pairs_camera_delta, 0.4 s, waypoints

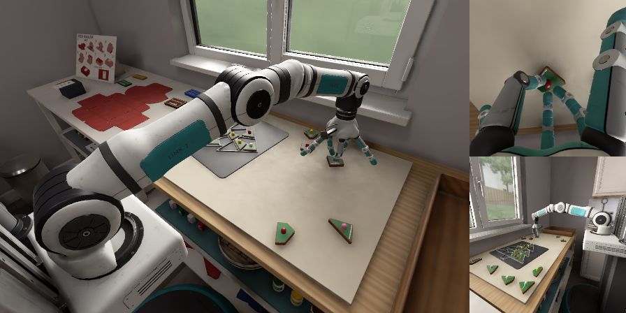R 359 -6 856, 5 82 58, 30 -56 77, 20, tips 0 -18 146, 112 -36 130, 11 15 146, -11 15 146, -112 -36 130. Base. Camera 613, -7 -77 -63

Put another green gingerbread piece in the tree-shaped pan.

position x=+1 y=+8 z=+6 grip=-8 thumb thumb_x=+0 thumb_y=+4 thumb_z=+0 index index_x=+1 index_y=+0 index_z=-1 middle middle_x=-1 middle_y=-3 middle_z=+1 ring ring_x=+2 ring_y=-3 ring_z=+0 little little_x=-1 little_y=+0 little_z=-1
